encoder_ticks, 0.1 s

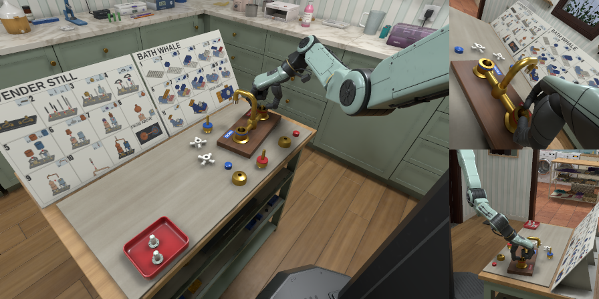R joints 98 39 53 38 -84 -79, 117 -652 68, 4 -1 -100, 93 -35 4, 12, tips 22 33 128, 24 74 130, 8 54 78, -13 51 70. Torso joints 631. Base. Camera 466 115 561, -20 -73 -65, -97 23 4
3168,2497,2651,2484,1091,1150,12,22,33,128,24,74,130,8,54,78,-13,51,70,631,0,0,2048

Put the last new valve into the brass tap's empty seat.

3168,2493,2677,2483,1074,1164,25,22,25,129,22,85,130,8,54,85,-13,50,77,631,0,0,2048
